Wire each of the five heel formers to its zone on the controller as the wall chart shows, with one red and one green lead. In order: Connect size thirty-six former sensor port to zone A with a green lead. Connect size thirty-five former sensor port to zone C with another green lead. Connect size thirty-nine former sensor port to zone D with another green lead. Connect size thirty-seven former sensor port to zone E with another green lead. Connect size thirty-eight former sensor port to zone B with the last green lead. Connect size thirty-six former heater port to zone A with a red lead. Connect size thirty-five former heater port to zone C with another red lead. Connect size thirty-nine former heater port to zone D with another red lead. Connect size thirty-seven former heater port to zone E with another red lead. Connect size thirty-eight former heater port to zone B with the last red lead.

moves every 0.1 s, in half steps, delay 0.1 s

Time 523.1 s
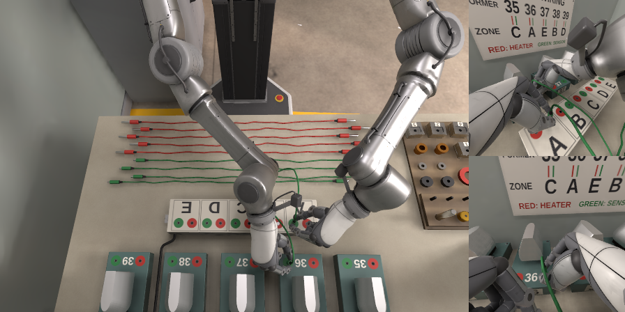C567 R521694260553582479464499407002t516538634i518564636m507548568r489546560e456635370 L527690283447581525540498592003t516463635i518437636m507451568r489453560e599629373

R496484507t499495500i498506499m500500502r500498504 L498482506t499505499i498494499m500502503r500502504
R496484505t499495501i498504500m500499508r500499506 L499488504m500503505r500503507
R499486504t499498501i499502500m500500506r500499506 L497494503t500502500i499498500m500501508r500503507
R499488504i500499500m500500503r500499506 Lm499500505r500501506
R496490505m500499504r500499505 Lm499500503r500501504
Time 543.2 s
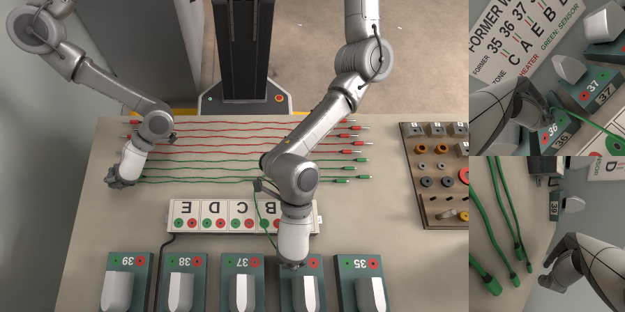C567 R400698320418557502498500400008t516533634i517568636m507547580r489543571e377624386 L521687262515597479515519597000t517458634i518440635m507452570r489455562e568642371

L506492502499474525500
L506494500499476525500
L506496502499476527500e491506504
L506496502499474527500
L506494502499474525500
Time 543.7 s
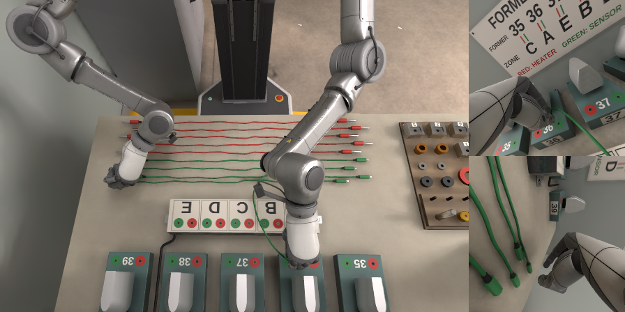C567 R400698320418557502498500400008t516533634i517568636m507547580r489543571e377623386 L521686262493598479483519597000t517458634i518440635m507452570r489455562e566646374

L506496502501474525500
L506496502501476525500
L504496501499476525500
L506498500499474527500
L506498502499474527500
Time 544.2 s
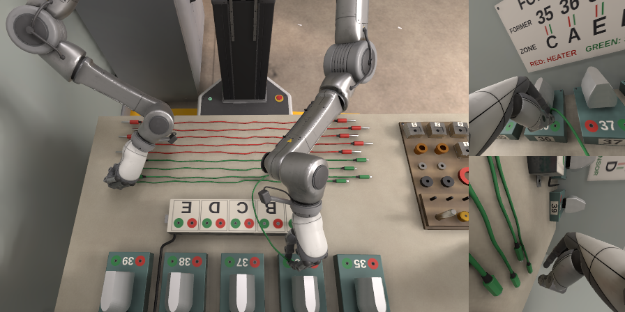C567 R400698320418557502498500400008t516533634i517568636m507547580r489543571e377624386 L522686261475594476457511589000t517458634i518440635m507452570r489455562e562650377

L504498501499474525500e496502499
L506498500499474525500e506496493
L506498500500476523500
L503498503500486515500
hold
